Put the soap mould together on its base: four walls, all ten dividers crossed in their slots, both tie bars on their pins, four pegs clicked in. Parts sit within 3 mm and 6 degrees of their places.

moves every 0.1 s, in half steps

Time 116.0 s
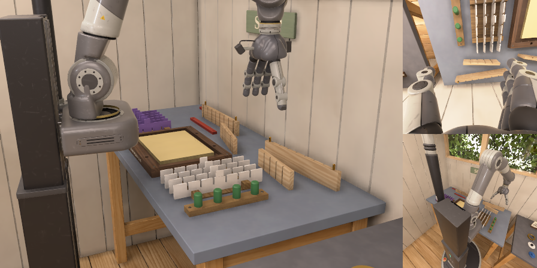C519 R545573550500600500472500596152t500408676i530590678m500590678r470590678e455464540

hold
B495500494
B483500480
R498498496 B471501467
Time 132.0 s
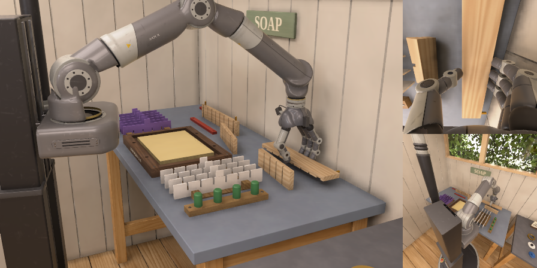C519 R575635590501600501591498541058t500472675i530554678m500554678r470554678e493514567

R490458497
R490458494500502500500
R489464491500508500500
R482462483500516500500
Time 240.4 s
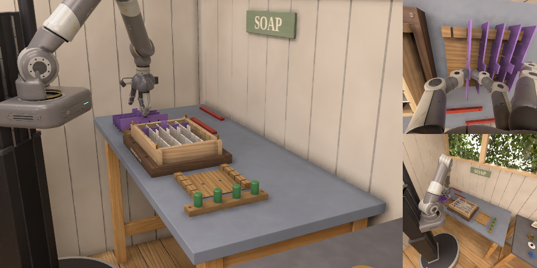C519 R434622699496599510461489591000t500487675i530616665m500509678r470620661e420482627

R507410483i500494504r500492506
R519404467i500496503r500491506
R532416445r500494505
R545442420i500501499r500492505
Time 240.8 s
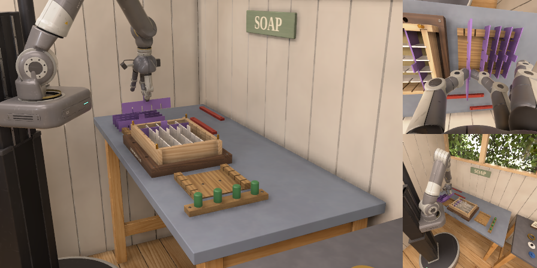C519 R439602689496599510460489591000t500487675i530608670m500509678r470610669e411472614

R555470402r500492505
R560488394
R562498390i500502498r500495503
R562502390
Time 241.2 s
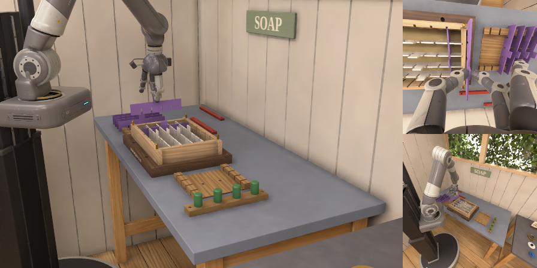C519 R453600666496599511460489591000t500487675i530603673m500509678r470602673e407468601

R557510399
R549524413500502500500
R539532435
R525530457500500500500
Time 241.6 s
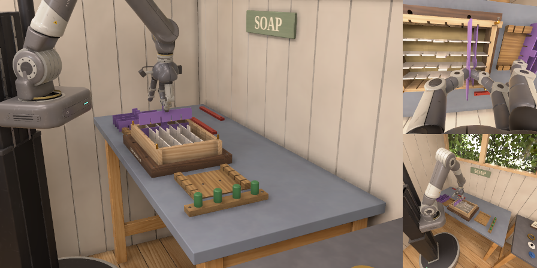C519 R463605648495599511461488591000t500487675i530602674m500509678r470601674e410470593

R513520478
hold
hold
R499500502
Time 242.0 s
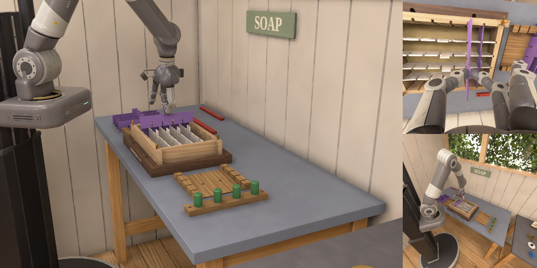C519 R464607647496599511461488591000t500487675i530602674m500509678r470601674e412471592

hold
hold
R499502497502500497500
R499506497503500495500
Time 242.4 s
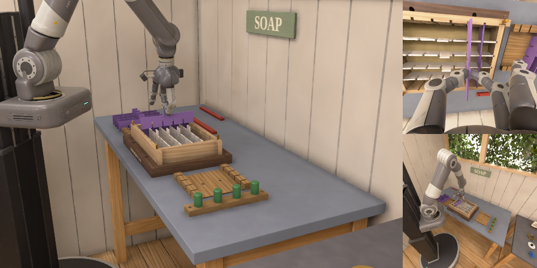C519 R464607647497599512461488591000t500487675i530602674m500509678r470601674e411471592

R498510499
R498512499
R496510500
R497508498
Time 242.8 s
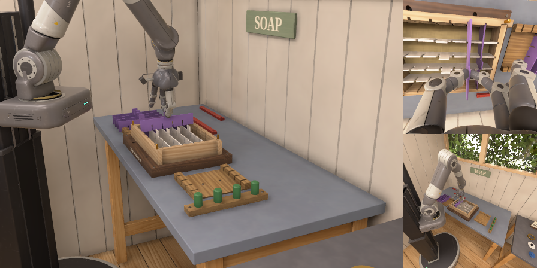C519 R463610646498599512461488591000t500487675i530602674m500509678r470601674e412471592

R500510500498500503500
R502512501
hold
hold
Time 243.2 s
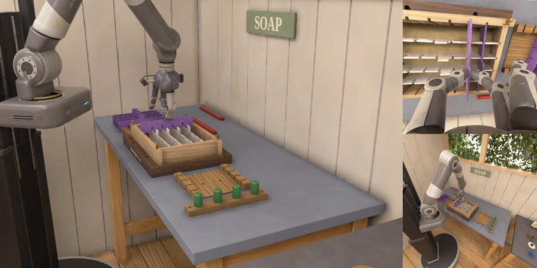C519 R463612646496599511461488591000t500487675i530602674m500509678r470601674e415473592

hold
hold
R503512499501500503500
R503524499
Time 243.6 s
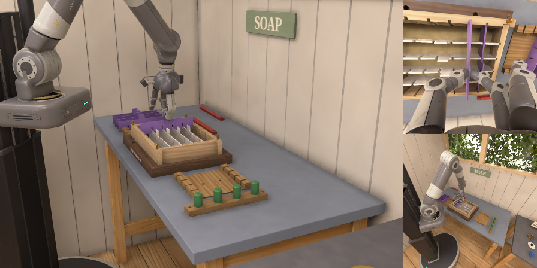C519 R463614646495599512461487591000t500487675i530602674m500509678r470601674e416473592

R502534501
R499540502
R500534500
R500522500
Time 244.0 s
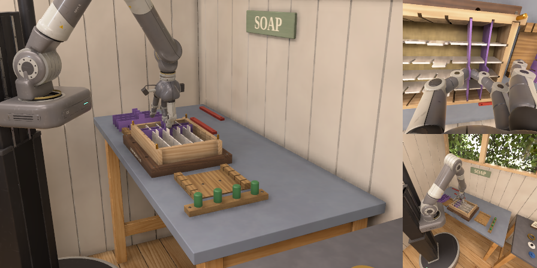C519 R464621647495599512461487591000t500487675i530602674m500509678r470601674e422477593

R501510498
hold
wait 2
R498500499t500506498i500503498m500490496
Rt500501500i500501500m500499500
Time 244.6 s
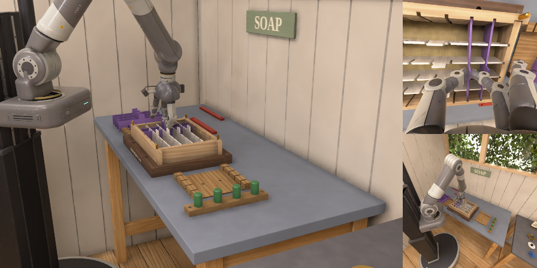C519 R464622646495599512461487591000t500487675i530601675m500509678r470601674e422478593

R498498499t500498500m500501500
R500496500t500497500m500502500
R500486500t500496499m500503499
R499472502t500495500i500507496m500507500r500507496
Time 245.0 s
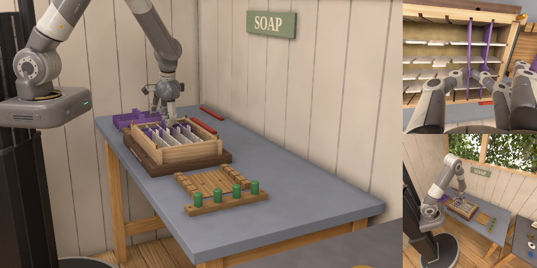C519 R464620646495599512461487591005t500484675i530602674m500512678r470601674e421477593

R493456512i500513491m500506500r500514491
R485450526i500511492r500514491
R473466549i500510493r500512491
R462486573i500512491r500510492
